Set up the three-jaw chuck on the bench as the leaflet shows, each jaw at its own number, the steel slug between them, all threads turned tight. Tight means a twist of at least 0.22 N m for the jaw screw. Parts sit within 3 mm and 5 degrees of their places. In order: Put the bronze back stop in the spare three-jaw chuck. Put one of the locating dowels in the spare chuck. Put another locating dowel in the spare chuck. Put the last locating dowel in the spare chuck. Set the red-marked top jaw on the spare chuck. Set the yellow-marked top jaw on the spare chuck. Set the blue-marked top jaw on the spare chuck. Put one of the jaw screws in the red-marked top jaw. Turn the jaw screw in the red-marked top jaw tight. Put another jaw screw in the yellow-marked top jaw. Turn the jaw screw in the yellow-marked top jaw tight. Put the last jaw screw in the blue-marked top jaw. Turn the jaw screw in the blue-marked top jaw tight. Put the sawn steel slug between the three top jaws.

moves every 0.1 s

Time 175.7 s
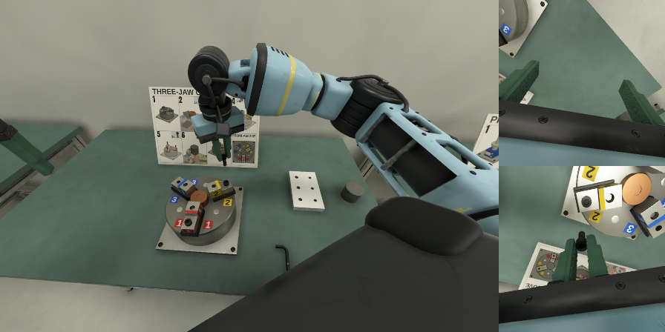C547 R479582333500600500416500446015e557544328 L399556291500600500410500456110e374525221 E474546

R438500486501461500500
R438503486501461500500
R441504487500462501500
R454513490500469500500
R471519494501479500500
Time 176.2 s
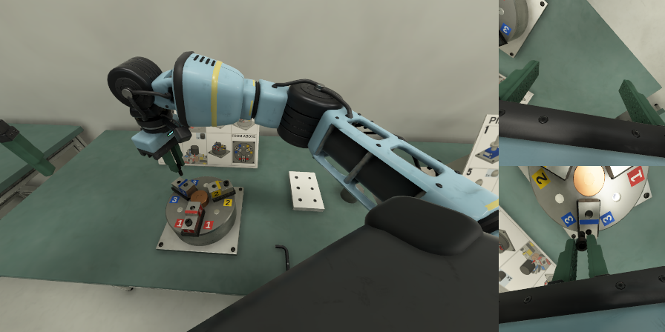C547 R450586326501600500466500406015e526543320 L399557291500600500410500456110e374525221 E474546

R486515498501489501500
hold
hold
hold
R500505499499500500500
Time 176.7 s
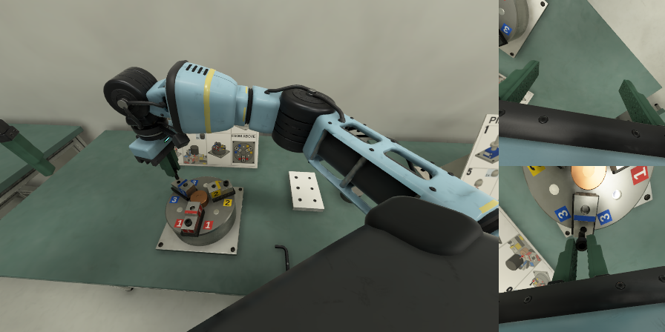C547 R447589326500600500472500404015e523545319 L399557291500600500410500456110e374525221 E474546

R499510499
R500512499
R500511499
R500511500
R500510500
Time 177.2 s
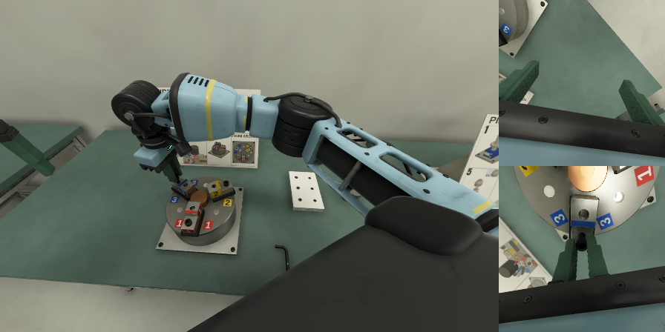C547 R447595326500600499472499404015e523548319 L399557291500600500410500456110e374525221 E474546

R500510500
R500509500
R500506500
hold
hold
R500502500500523500500
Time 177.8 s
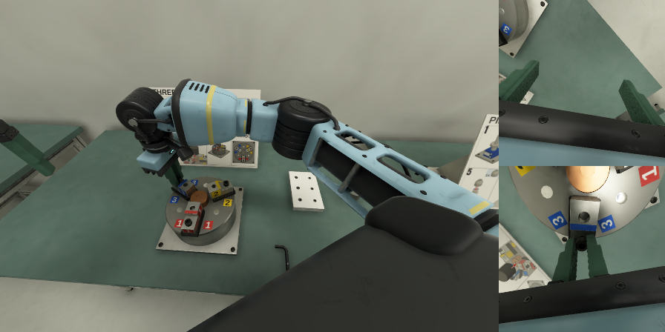C547 R447598326500600499472499404015e523549319 L399557291500600500410500456110e374525221 E474546

R500502500499547501500
R500502499500558501500
R500502499500559501500
R500502499499560501500
R500502499499561501500
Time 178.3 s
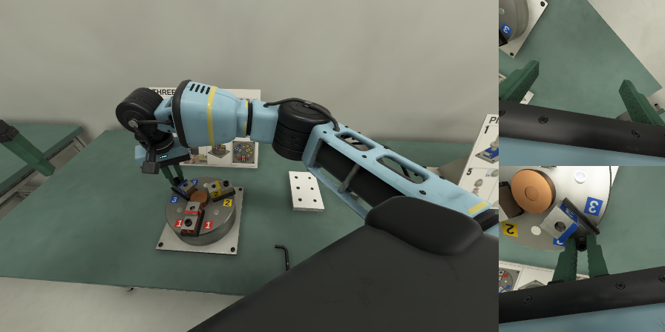C547 R447598326499600500408499460015e524550319 L399557291500600500410500456110e374525221 E474546

R500502499499561501500
R500502499499560501500
R500502499499560501500
R500502499500560501500
R500502499500561501500
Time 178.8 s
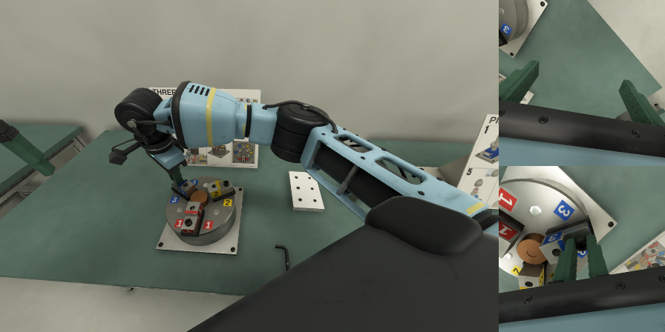C547 R447598326500600501423500564015e523551319 L399557291500600500410500456110e374525221 E474546

R500502499500561501500
R500502499500560501500
R500502499500560501500
R500502500500560501500
R500502500499560501500
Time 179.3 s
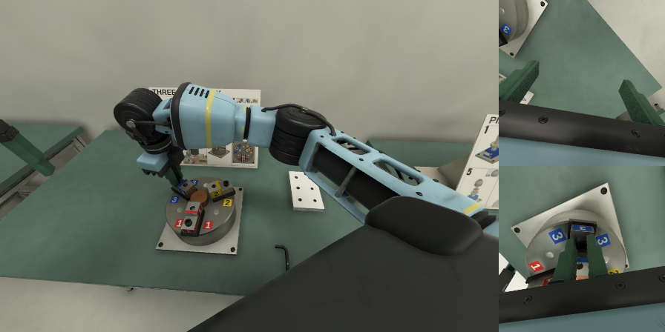C547 R447598326501600500534499594015e522553318 L399557291500600500410500456110e374525221 E474546

R500502500499561501500
R500502499500558500500
R500502499500538500500
R500502499499515500500
hold
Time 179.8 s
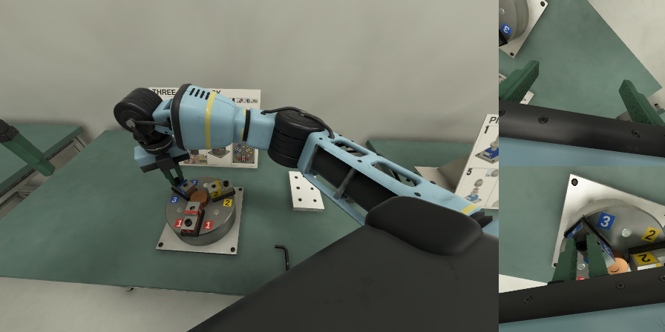C547 R447598326501600500590499543015e522554318 L399557291500600500410500456110e374525221 E474546

hold
R500502499500500500510
R500502499500500500505
R500501500
hold
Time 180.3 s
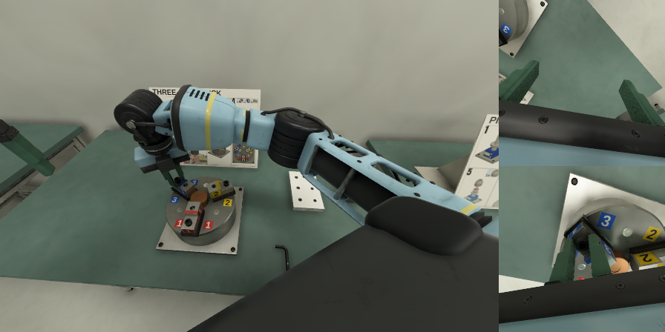C547 R447599326501600500590499543020e522555318 L399557291500600500410500456110e374525221 E474546

R500497500500489500500
R500493500500466501500
R500492500500448501500
R500496500500441500500
R500499500500440499505
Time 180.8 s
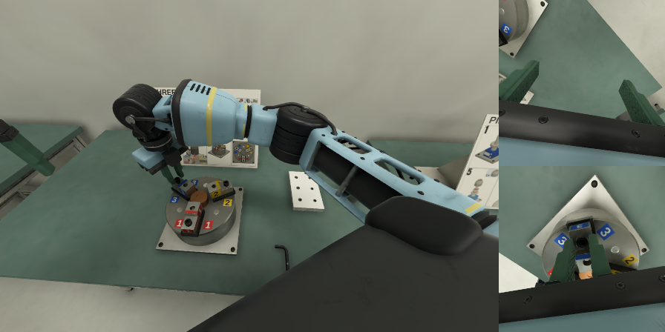C547 R447596326500600500545500589020e523552318 L399557291500600500410500456110e374525221 E474546

R500500500500440499500
R500500500500440500500
R500500500500440500500
R500500500500440499500
R500500500500440499500
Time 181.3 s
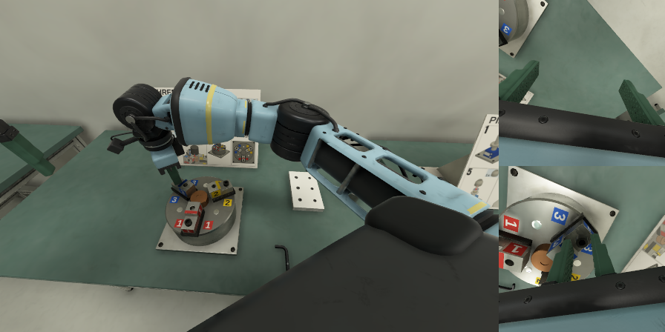C547 R447596326500600500440500580025e523550319 L399557291500600500410500456110e374525221 E474546

R500500500500440500500
R500500500500440500500
R500500500500440499500
R500500500500440499500
R500501500500440500500
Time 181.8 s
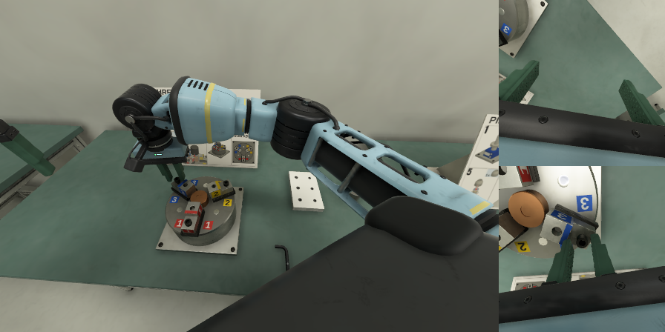C547 R447596326500600499402500481025e523549319 L399557291500600500410500456110e374525221 E474546

R500503500500440500500
R500504500501440500500
R500505500501440499500
R500504500500451499500
R500502500500475500500
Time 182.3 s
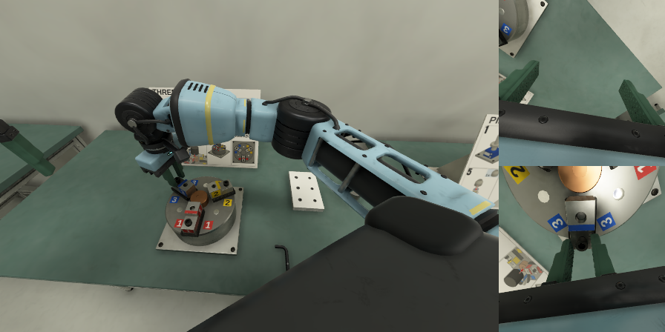C547 R447598326500600500468500405025e523549319 L399557291500600500410500456110e374525221 E474546

R500501500500493500475
R500500500
hold
hold
R500500500500511500500
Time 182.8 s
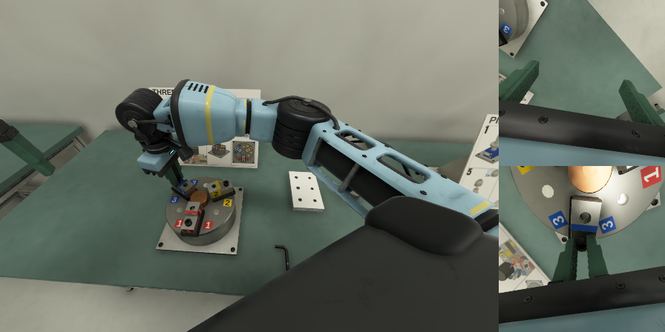C547 R447598326500600500474500403014e523549319 L399557291500600500410500456110e374525221 E474546

R500500500500534500500
R500500500500553501500
R500500500500559501500
R500500500500560501500
R500500500499560501500
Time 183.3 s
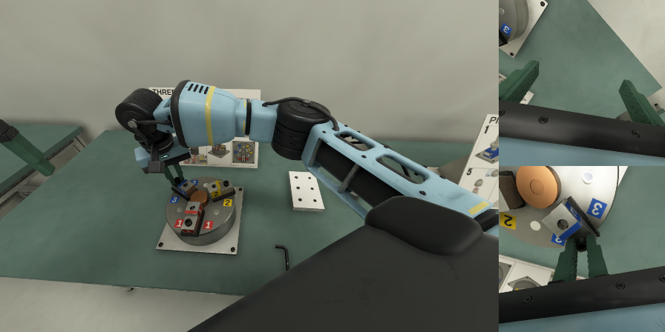C547 R447598326500600500409500459014e523550319 L399557291500600500410500456110e374525221 E474546

R500500500499560501500
R500500500500560501500
R500500500500560501500
R500500500500560501500e500506500
R500500500500560501500
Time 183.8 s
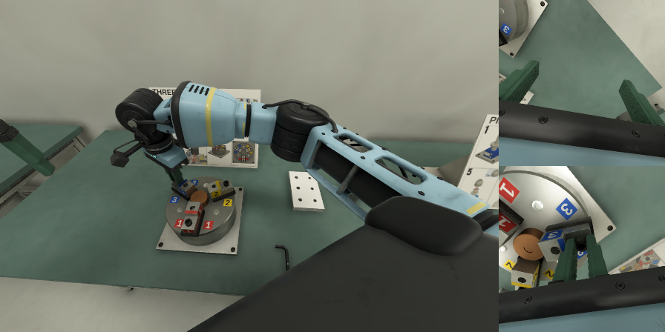C547 R447598326500600499423501564014e523551318 L399557291500600500410500456110e374525221 E474546

R500500500500560501500
R500500499500560501500
R500500499500560501500
R500500499500560500500
R500500499500560500500
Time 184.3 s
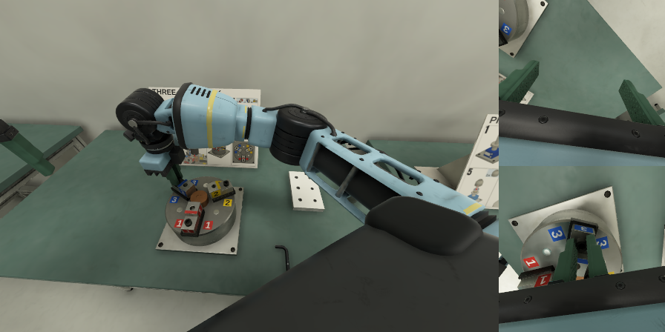C547 R447598326500600499524501597014e523553318 L399557291500600500410500456110e374525221 E474546

R500500499500560500500
R500500499500560501500
R500500499500549501500
R500500499500526500500
hold
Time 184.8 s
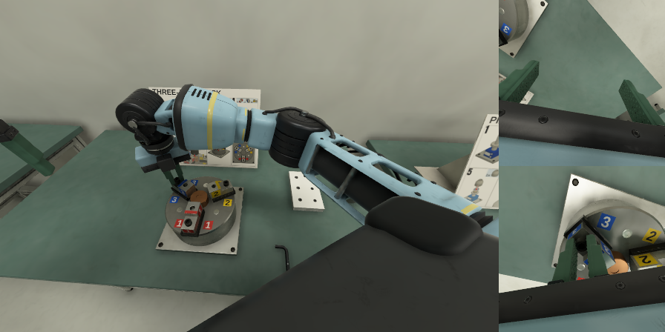C547 R447598326500600500591500542014e523555318 L399557291500600500410500456110e374525221 E474546

hold
R500500499500499500510
R500500499500499500506
hold
hold
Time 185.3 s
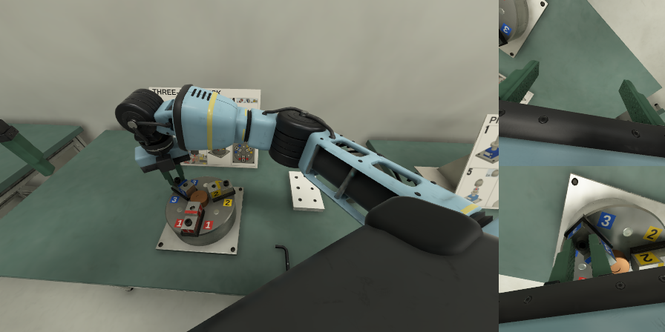C547 R447598326500600500591500542020e523555318 L399557291500600500410500456110e374525221 E474546

R500499500499498500500
R500496500500480500500
R500492500500459500500
R500493500500448499500
R500498501500446499505
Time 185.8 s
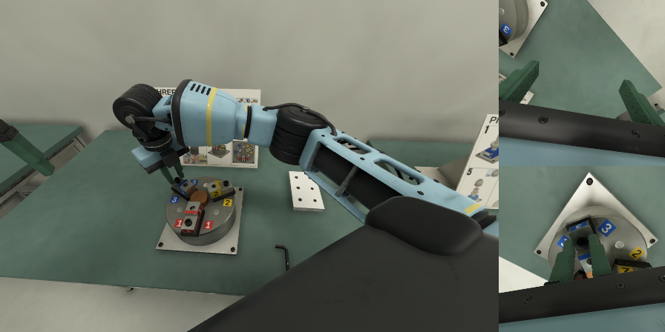C547 R447596326500600499559500580020e523552318 L399557291500600500410500456110e374525221 E474546

R500500500500445500500
R500500501500445500500
R500500500501445500500
R500500500500446500500
R500500500500446499500
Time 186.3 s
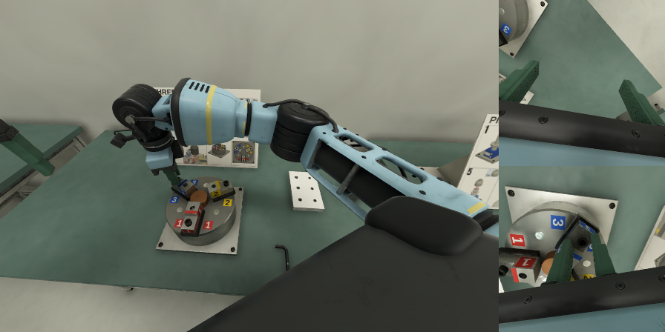C547 R447596326500600500463500593025e523551319 L399557291500600500410500456110e374525221 E474546

R500500500500445499500
R500500500500445500500
R500500500500446500500
R500500500500446500500
R500500500500445499500
